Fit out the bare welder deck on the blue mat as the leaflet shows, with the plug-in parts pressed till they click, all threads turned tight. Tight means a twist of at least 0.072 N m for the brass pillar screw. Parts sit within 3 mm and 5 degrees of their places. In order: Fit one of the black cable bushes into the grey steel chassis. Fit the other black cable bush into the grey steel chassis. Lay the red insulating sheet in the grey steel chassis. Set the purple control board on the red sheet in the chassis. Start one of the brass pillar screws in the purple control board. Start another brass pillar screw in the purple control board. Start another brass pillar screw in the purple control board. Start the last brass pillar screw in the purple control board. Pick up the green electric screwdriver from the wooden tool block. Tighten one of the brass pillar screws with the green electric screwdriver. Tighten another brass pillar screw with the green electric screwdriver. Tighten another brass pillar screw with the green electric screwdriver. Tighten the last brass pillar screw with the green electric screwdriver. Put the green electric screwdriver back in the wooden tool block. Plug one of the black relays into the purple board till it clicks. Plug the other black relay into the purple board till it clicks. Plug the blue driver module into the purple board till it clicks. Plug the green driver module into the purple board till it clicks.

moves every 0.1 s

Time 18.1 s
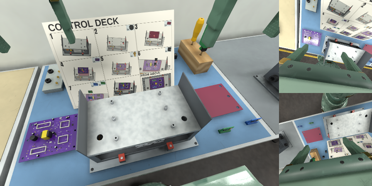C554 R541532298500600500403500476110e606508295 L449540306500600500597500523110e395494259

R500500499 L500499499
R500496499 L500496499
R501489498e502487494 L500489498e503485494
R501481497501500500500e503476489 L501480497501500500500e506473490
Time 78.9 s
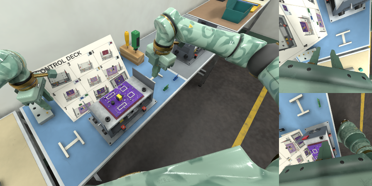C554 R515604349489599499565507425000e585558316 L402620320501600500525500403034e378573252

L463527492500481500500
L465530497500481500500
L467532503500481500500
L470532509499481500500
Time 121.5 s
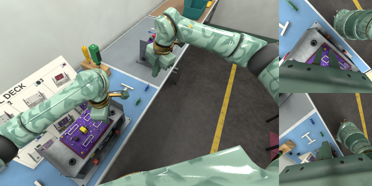C554 R515604349489599499565507425000e585558316 L465625307500600497497497400022e407588270

L476470482500490500500e468477498
L467473476500486500500e460476490
L465479474500486500500e461478484
L469484477500489500500e467481482
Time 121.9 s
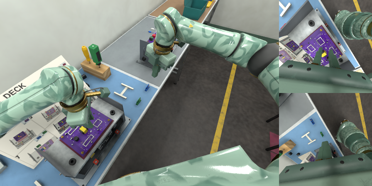C554 R515603349489599499565507425000e585558316 L451614297501600498516498401022e392578266

L476486482499492501500e475484485
L485490488499495501500
hold
hold
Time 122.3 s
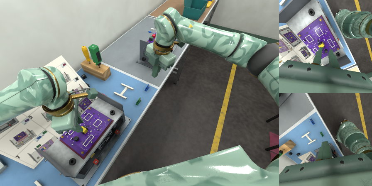C554 R515604349489599499565507425000e585558316 L446611293500600497522498402022e385574262

hold
hold
hold
B500498504
B499495511
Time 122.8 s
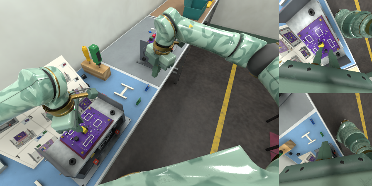C554 R515604349489599499565507425000e585558316 L446611293500600497522497402022e385574262

B499492519
B498488527
B498484534
B497482541
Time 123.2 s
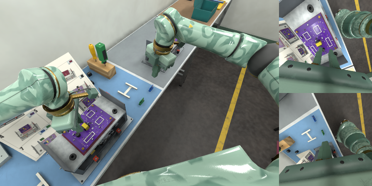C554 R515604349489599499565507425000e585558316 L446611293500600497522497402022e385574262

B497479548
B497476555
B497473561
B497471565
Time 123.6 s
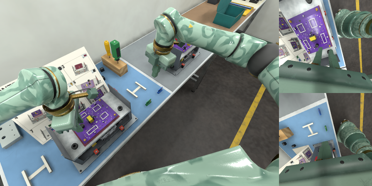C554 R515604349489599499565506425000e585558316 L446611293500600497522497402022e385574262

B497469569
B497467574
B496465578
B496464580
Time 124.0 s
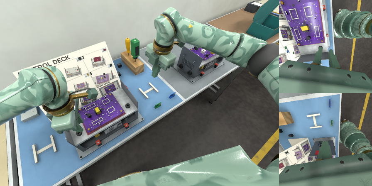C554 R515604349489599499565506425000e585558316 L446611293500600497522497402022e385574262

B497464581
B497463582
B496463584
B496463583
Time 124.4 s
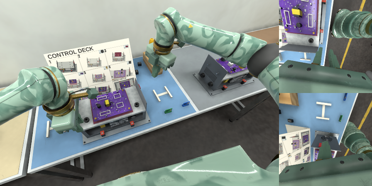C554 R515604349489599499565506425000e585558316 L446611293500600497522497402022e385574262

B497463582
B497465579
B497466576
B496467573
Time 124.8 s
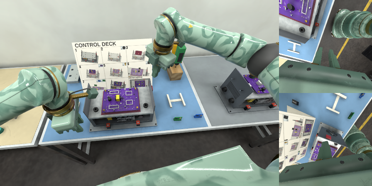C554 R515604349489599499565506425000e585558316 L446611293500600497522497402022e385574262

B496469569
L500499499 B497472564
B497474559
B497477553
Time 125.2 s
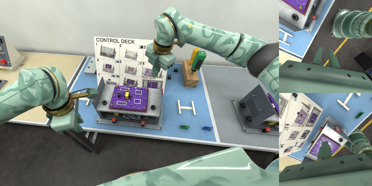C554 R515604349489599499565507425000e585558316 L446611293500600497522497402022e384574262

B498479546
B498482539
B498486532
B498490524
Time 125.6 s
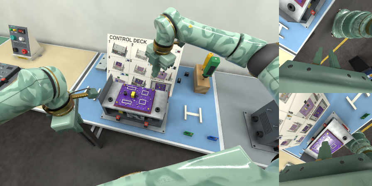C554 R515604349489599499565507425000e585558316 L446611293500600497522497402022e384574262

B499493516
B499496509
hold
hold
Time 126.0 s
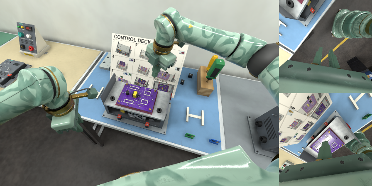C554 R515604349489599499565507425000e585558316 L446611293500600497522497402022e384574262

hold
hold
hold
R512499504500499500540
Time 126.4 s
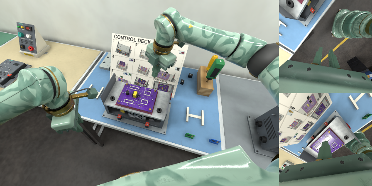C554 R515604349489599499565507425000e585558316 L446611293500600497522497402022e385574262

R526497509500498499540
R539495514501494499540
R548494517501490498528
R552493517501488498500
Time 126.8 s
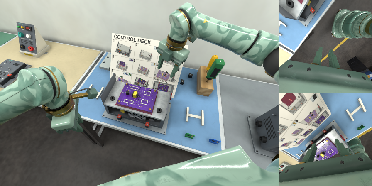C554 R530602354490600499572506431065e594554313 L446611293500600497522497402022e384574262

R553492517501488497500
R553492518501488497500
R554492517501488497500
R554492517501488497500
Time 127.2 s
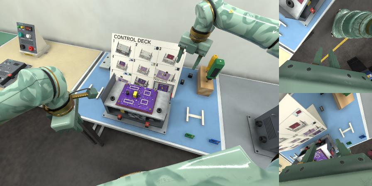C554 R553599362494600499583505445065e604548307 L446611293500600497522497402022e385574262

R554492517501488497500
R554494516500488497500
R554496516500488497500
R553498516501488498500
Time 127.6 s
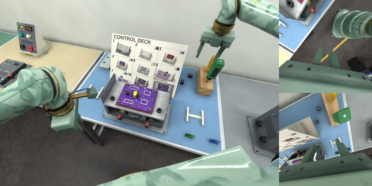C554 R577596369497600499592502461065e609544304 L446611293500600497522497402022e384574262

R551501515501489498500
R545504513500491498500
R536508510500494498500
R521511507
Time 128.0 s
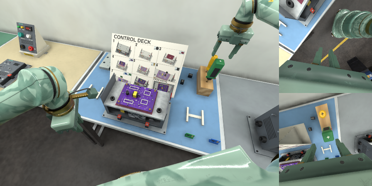C554 R597598375499600499596501474065e609543304 L446611293500600497522497402022e384574262

R508513503
R502508500
R500502499
hold
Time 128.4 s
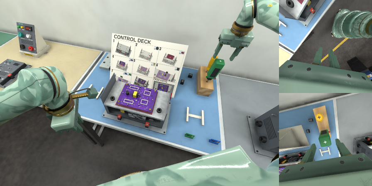C554 R599602376499600500597500474065e608545304 L446611293500600497522497402022e384574262

hold
hold
R499510500
R498521499501499501500
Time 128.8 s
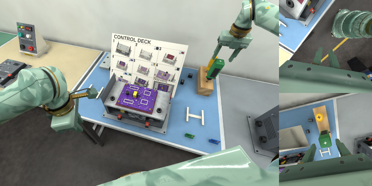C554 R599605376500600500597500474065e608545304 L446611293500600497522497402022e385574262

R497530498
R498534498501500501500
R499533499
R499528499
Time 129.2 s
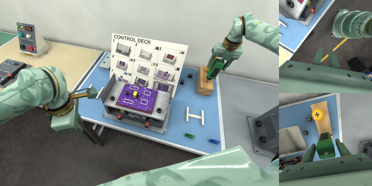C554 R598619376498600501597502474065e607552304 L446611293500600497522497402022e384574262

R500521499
R500515499
R500508500
R500502500
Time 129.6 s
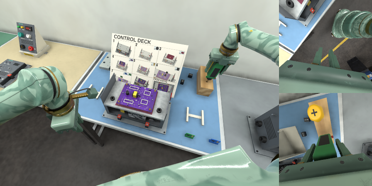C554 R598625376498600501597502474065e606555304 L446611293500600497522497402022e384574262

hold
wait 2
R500499500500500500460
R500499500500500500460
R500499499500500500460
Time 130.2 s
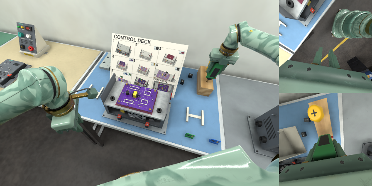C554 R598625376498600501597502474041e606555304 L446611293500600497522497402022e384574262

R500500499500500500490
R500498499500500500490
R500487500500500500490
R500473500
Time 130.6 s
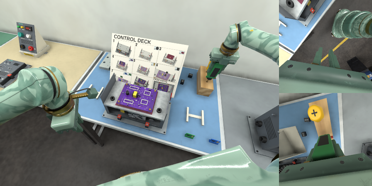C554 R598623375498600501597502474042e606554304 L446611293500600497522497402022e384574262

R499459500
R497451499
R485457496
R470468492500498501500
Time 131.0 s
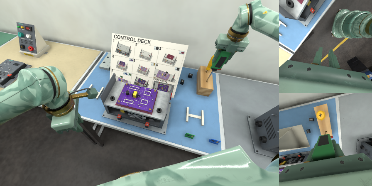C554 R595605375498600501597502474042e609546303 L446611293500600497522497402022e384574262

R458476489500492500500
R451481487500486500500
R448483485500484500500
R449482485500484500500
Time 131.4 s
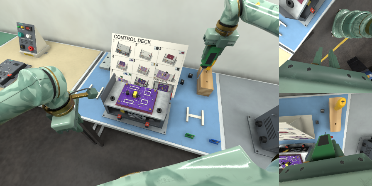C554 R576597369499600501600501491042e609543304 L446611293500600497522497402022e384574262

R449481484500483501500
R449481484500483501500
R449481483500483500500
R450481483500484500500
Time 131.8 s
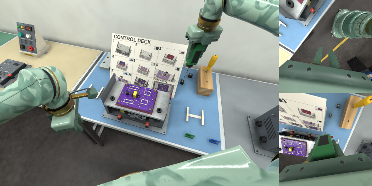C554 R554589362499600501599501517042e603541308 L446611293500600497522497402022e384574262

R451481482499484500500
R451481482500484500500
R450483481500484500500
R450485480500483500500
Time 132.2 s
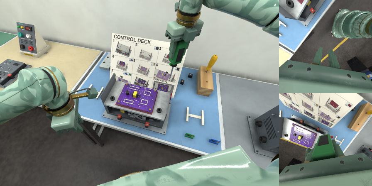C554 R533582355499600501592500540042e593537315 L446611293500600497522497402022e384574262

R450487480500483500500
R450490479500484501500
R450493479500484501500
R449497479500484500500
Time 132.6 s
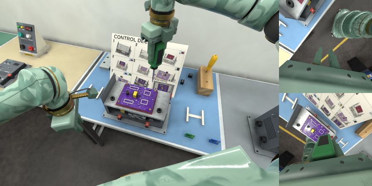C554 R511578346499600501579500562042e579534321 L446611293500600497522497402022e384574262

R449502479500484500500
R450505480500484500500e457507507
R452508481500484500500e459508504
R454511482500485501500
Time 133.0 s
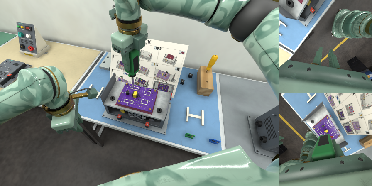C554 R490580338500600500562499579042e560535324 L446611293500600497522497402022e385574262

R459511484500490501500
R467511487500494500500
R478510492
R488508496
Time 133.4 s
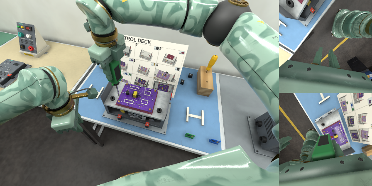C554 R475586332500600500552500585042e546537323 L446611293500600497522497402022e385574262

R496504498500500501500
hold
hold
hold
hold
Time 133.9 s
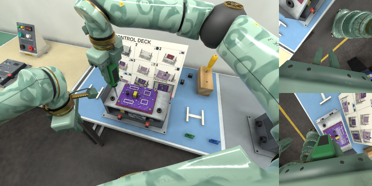C554 R474587332500600500552500585042e545539323 L446611293500600497522497402022e385574262

R504502496
R506505493
R505506495
R502506498
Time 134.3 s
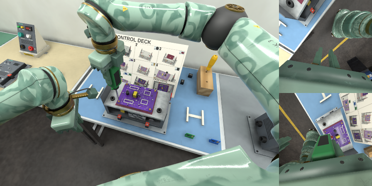C554 R475589330500600500552500585042e547540324 L446611293500600497522497402022e384574262

hold
hold
hold
R501499499
hold
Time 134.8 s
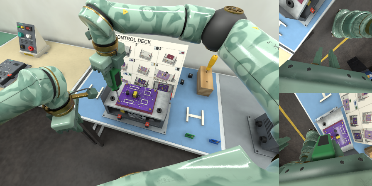C554 R475591330500600500552500585042e547541324 L446611293500600497522497402022e385574262

R500502500
R500504500
R500505499500501500500
R501505499
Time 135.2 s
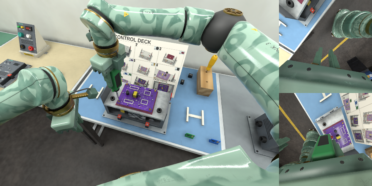C554 R475592330499600500553500585042e548542324 L446611293500600497522497402022e385574262

R501507500
R501508500
hold
R501509500
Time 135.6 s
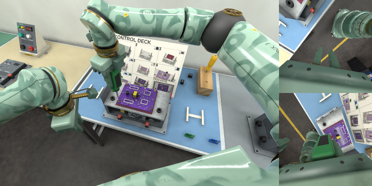C554 R475592331499600501553500585042e547542324 L446611293500600497522497402022e385574262

hold
R501509500500501499500
hold
hold
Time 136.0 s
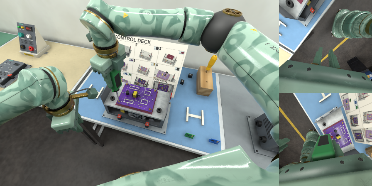C554 R475592331499600501554500584042e547542324 L446611293500600497522497402022e385574262

R501508501499501500500
hold
R501509500
hold
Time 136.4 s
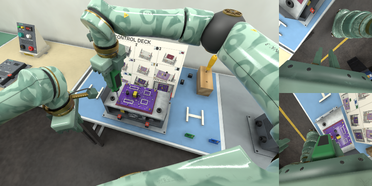C554 R475592331499600500554500584042e547542324 L446611293500600497522497402022e384574262

R501509500500501499500
hold
hold
hold
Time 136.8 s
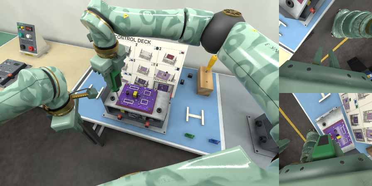C554 R475592331499600500555500583042e547542324 L446611293500600497522497402022e385574262

R501509500
R501509500500501499500
hold
hold
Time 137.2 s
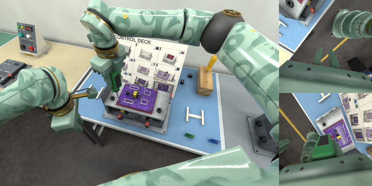C554 R475593331499600501556500583042e547543324 L446611293500600497522497402022e385574262

hold
R501509500499501500500
hold
R501509500
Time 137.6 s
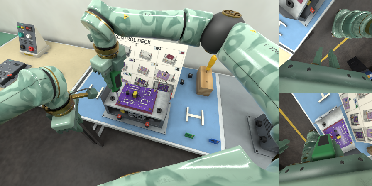C554 R475593331499600500556500583042e547543324 L446611293500600497522497402022e384574262

hold
R501508500500501499500
R501509500
R500499501500500500500
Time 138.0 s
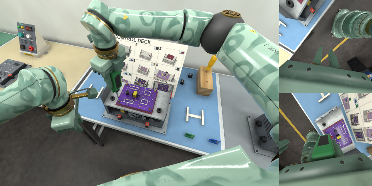C554 R475593331499600501556500583042e547543324 L446611293500600497522497402022e385574262

hold
hold
hold
hold
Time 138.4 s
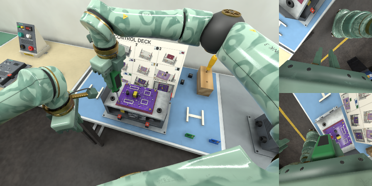C554 R475593330500600500554500584042e547542324 L446611293500600497522497402022e385574262

R501499500500500501500
R501497500500498500500
R500487501
R500476503501501500500
